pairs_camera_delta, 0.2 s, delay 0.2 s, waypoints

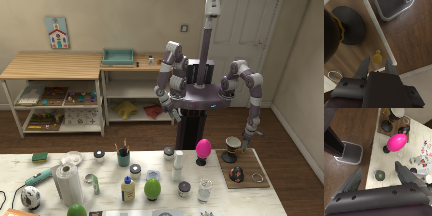R 90 66 1796, 48 78 40, 39 22 -90, 94. L 601 266 1912, -6 81 59, 56 -46 69, 46. Base. Camera 1407, 5 -80 -59

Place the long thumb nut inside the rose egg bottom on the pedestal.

R: position x=+0 y=+1 z=-1 | L: position x=-1 y=+15 z=+10 rotation rx=+0.3 ry=+0.6 rz=+0.0 grip=-46 | base forward=+0 left=+0 turn_left=+0.0
